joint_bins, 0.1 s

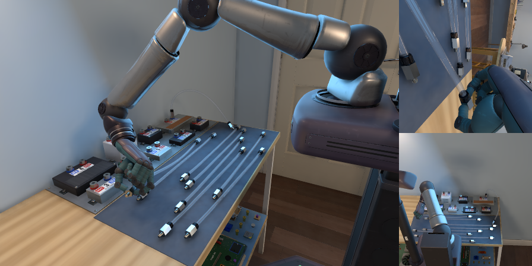R joints -24 73 -4 61 41 85 149, 482 320 74, -10 69 -71, -95 -27 -13, 6, tips 19 32 106, 19 61 108, 7 45 63, -10 43 56, -22 42 51. Torso joints 755. Base. Camera 85 650 451, 46 -79 -40, -87 -49 -3

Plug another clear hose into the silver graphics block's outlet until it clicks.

125 115 129 148 129 122 126 0 128 131 127 128 126 126 128 128 128 128 128 128 128 128 128 128 128 128 128
